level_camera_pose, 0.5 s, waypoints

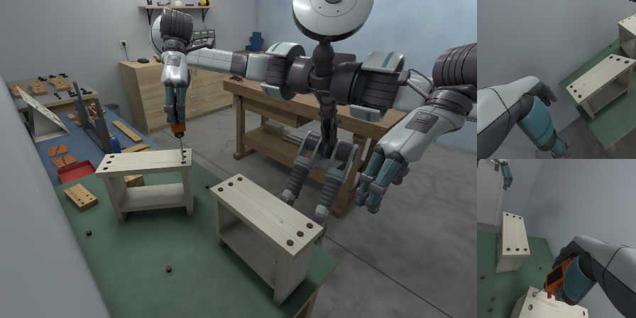R -169 267 667, -6 100 -5, 1 -5 -100, 36, tips 7 32 151, 31 84 153, 7 92 155. L 291 312 386, -1 100 1, 81 0 59, 100, tips 21 3 153, 30 -118 155, 6 -118 154. Base. Camera 646, 0 53 85, 100 0 0
R458567417494600495501495400036t500500500i500500500m500500500 L573578346499600501581500559100t500500500i500500500m500500500 B500500500

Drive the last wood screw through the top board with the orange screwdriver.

R458568417494600495501495400020t505520496i499491498m499490497
